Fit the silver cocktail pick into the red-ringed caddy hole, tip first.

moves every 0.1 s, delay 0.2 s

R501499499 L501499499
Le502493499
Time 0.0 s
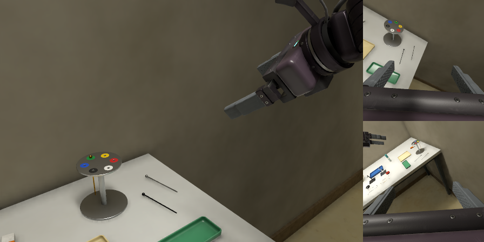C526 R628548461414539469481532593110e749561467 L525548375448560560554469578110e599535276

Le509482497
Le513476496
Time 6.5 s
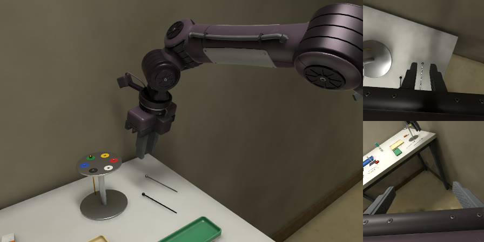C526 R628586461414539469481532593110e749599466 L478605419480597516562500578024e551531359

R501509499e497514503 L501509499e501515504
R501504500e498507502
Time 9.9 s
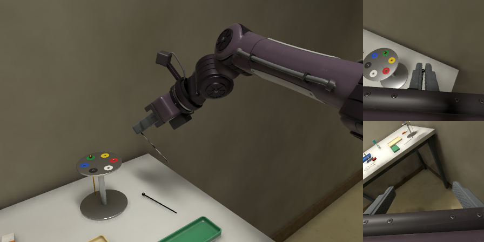C526 R628592461414539469481532593110e749605467 L475581414422556529541511590006e556536324

L494474487510493524500
L494476485510493524500
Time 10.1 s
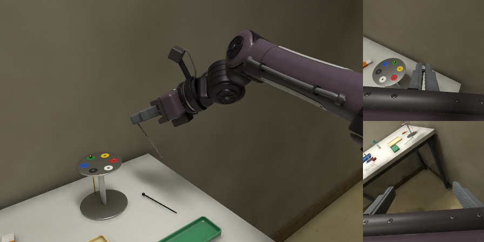C526 R628592461414539469481532593110e749605467 L473574412412539528534510594006e556538320

L493480484510493524500
L493484484510493524500
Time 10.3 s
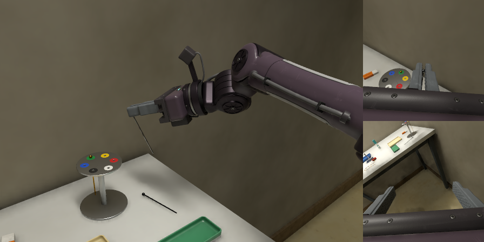C526 R628592461414539469481532593110e749605467 L472569409405520525527508596006e556542316

L494488484509493522500
L494492485508494518500
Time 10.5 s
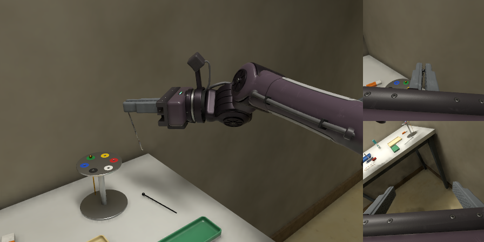C526 R628592461414540469481532593110e749605467 L470565405402500521521504598006e558540315

L494495485506496514500
L493497485503497509500
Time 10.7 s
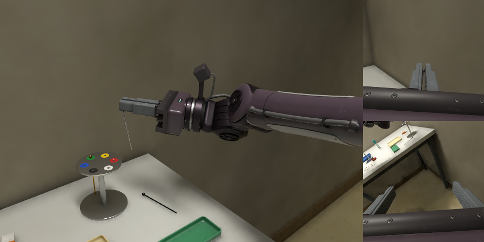C526 R628592461414539469481532593110e749605467 L468564402402486516516501599006e559535320

L493499485501498505500
L494502487
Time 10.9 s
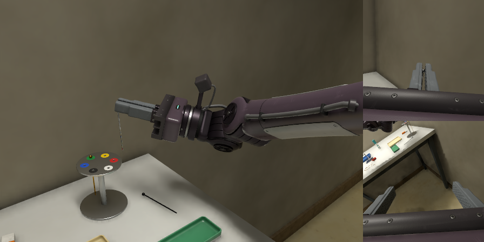C526 R628592461414539469481532593110e749605467 L467563399403478513513499599006e560530324

L497501492
hold
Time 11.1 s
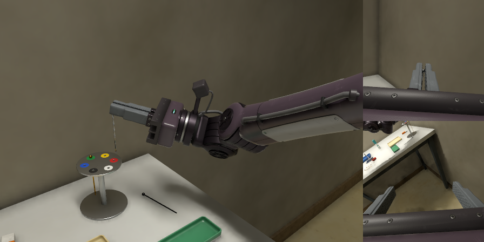C526 R628592461414539469481532593110e749605467 L465564396404476512513499599006e561528326

hold
hold
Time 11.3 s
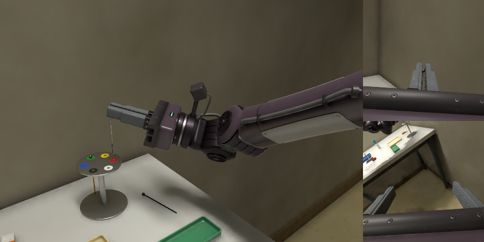C526 R628592461414539469481532593110e749605467 L465564395404477512513499599006e561528326

L501500500
L501502500
L501504500
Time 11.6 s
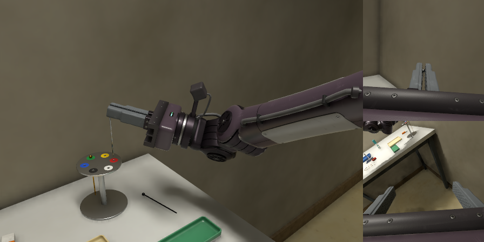C526 R628592461414539469481532593110e749605467 L465564395404477512513499599006e561528326

L501504500501500500500
L501503500
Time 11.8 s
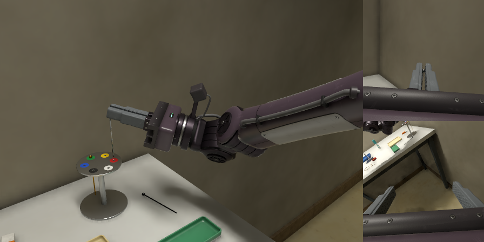C526 R628592461414539469481532593110e749605467 L465565396404477512513499599006e561528326

L501502499
L502502499
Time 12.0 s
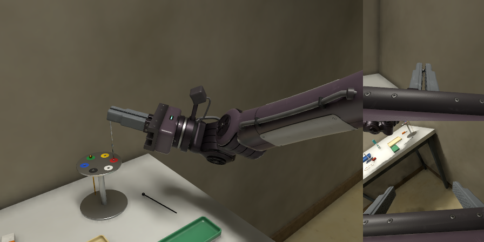C526 R628592461414539469481532593110e749605467 L465566396403477512513498599006e560528327

L502502499
L501503500
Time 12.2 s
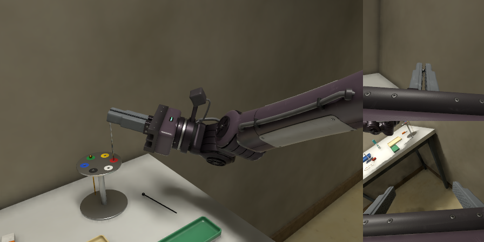C526 R628592461414539469481532593110e749605467 L465567396404477512513498599006e560528327

L501502500
L501501499
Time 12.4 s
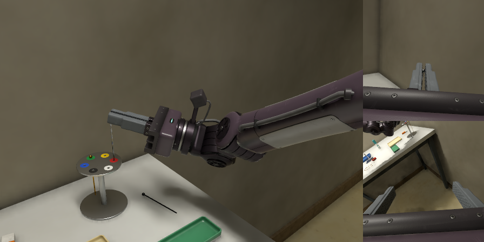C526 R628592461414539469481532593110e749605467 L465568396403477512513498599006e560528328

hold
hold
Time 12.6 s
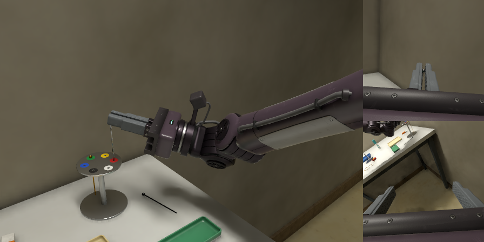C526 R628592461414539469481532593110e749605467 L465568396403477512513498599006e560528328

hold
L501504500
L501510500
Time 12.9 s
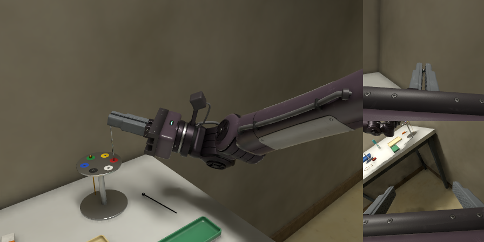C526 R628592461414539469481532593110e749605467 L465569396404477512513498599006e560528328

L501514499
L501516499
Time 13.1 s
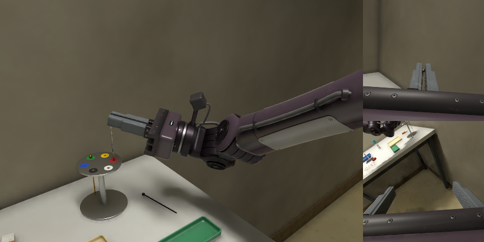C526 R628592461414539469481532593110e749605467 L465570396403477512513498599006e559529329

L502518499
L502518500
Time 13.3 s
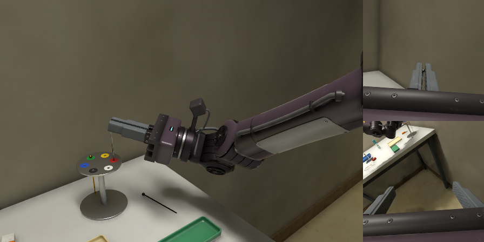C526 R628592461414540469481532593110e749605467 L465574396403477512513498599006e558529332

L501518500
L501518499
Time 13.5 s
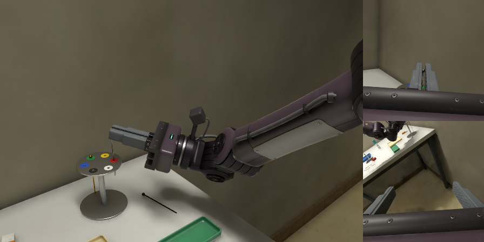C526 R628592461414539469481532593110e749605467 L465578396404477512513498599006e556530335

L501515499
L501511499
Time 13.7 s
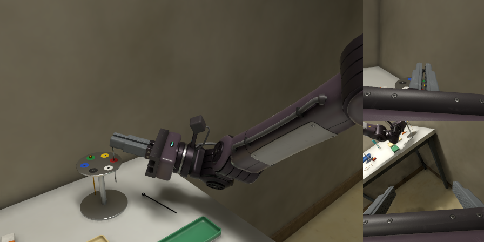C526 R628592461414539469481532593110e749605467 L465582396404477512513498599006e555531338

L501508499
L501505500
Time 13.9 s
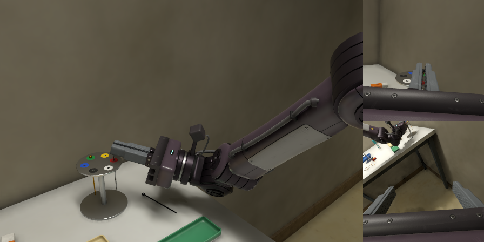C526 R628592461414539469481532593110e749605467 L465586396404477512513498599006e554532339

L502502500
hold
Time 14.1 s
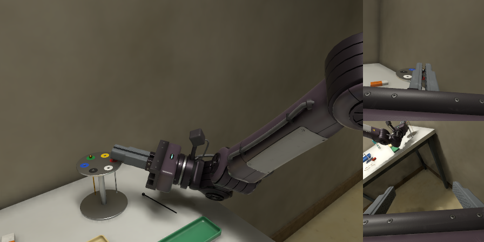C526 R628592461414539469481532593110e749605467 L465588396404477512513498599006e553533340

hold
hold
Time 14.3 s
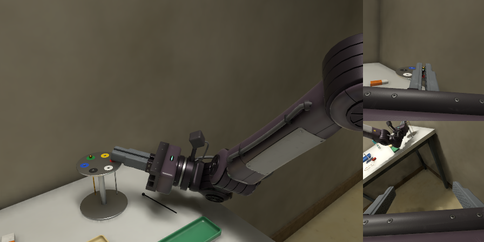C526 R628592461414539469481532593110e749605467 L465588396403477512513498599006e553533340

L501499499500500500519
hold
hold
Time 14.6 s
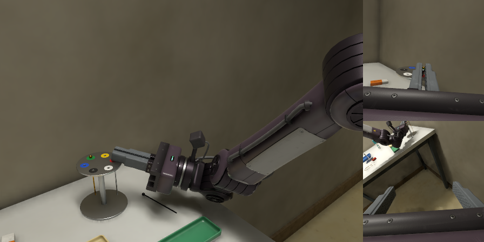C526 R628592461414539469481532593110e749605467 L465588396403477512513498599006e553533340

hold
hold
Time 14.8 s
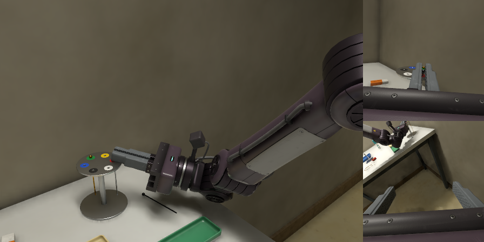C526 R628592461414539469481532593110e749605467 L465588396403477512513498599021e553533340

hold
L503496500
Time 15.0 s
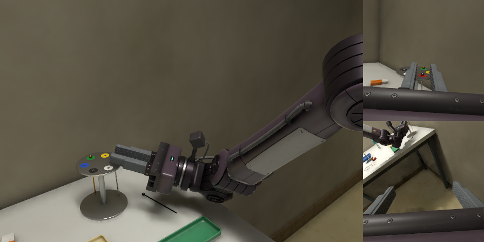C526 R628592461414539469481532593110e749605467 L465588396403477512513498599025e553533340

L506490499
L511484498
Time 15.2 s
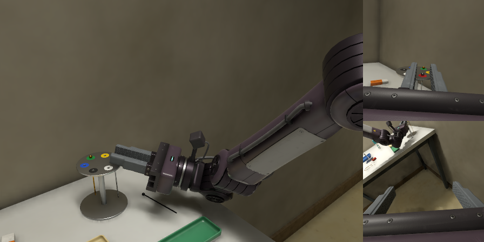C526 R628592461414539469481532593110e749605467 L465588396403477512513498599025e554533340

L516479498
L522477497500500500536
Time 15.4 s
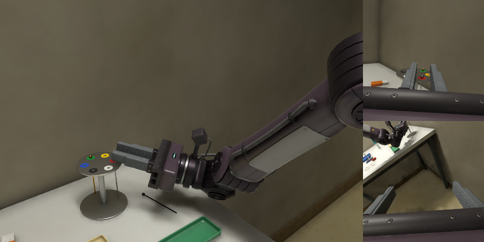C526 R628592461414539469481532593110e749605467 L467585395403477512513498599025e555531338

L526476496
L527478497
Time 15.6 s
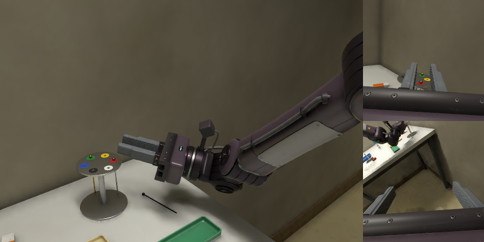C526 R628592461414539469481532593110e749605467 L472580395403477512513498599025e558528333

L525482497
L521487497
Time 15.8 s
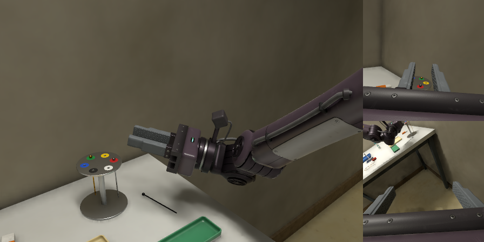C526 R628592461414539469481532593110e749605467 L478575394403477512513498599045e561526328

L516490497
L510493498
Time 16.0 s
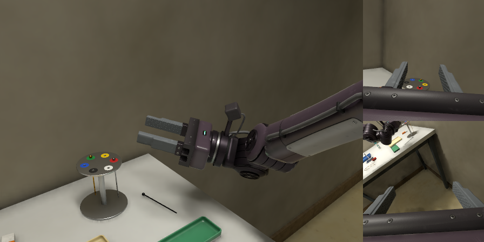C526 R628592461414539469481532593110e749605467 L482572393403477512513498599061e564526323

hold
hold
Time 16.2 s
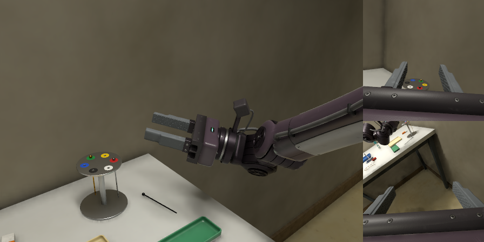C526 R628592461414539469481532593110e749605467 L485571393403477512513498599061e565526321

hold
hold
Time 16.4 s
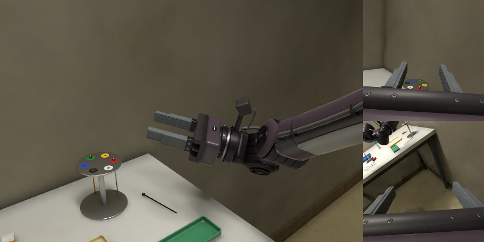C526 R628592461414539469481532593110e749605467 L485571393403477512513498599061e565526321

hold
hold
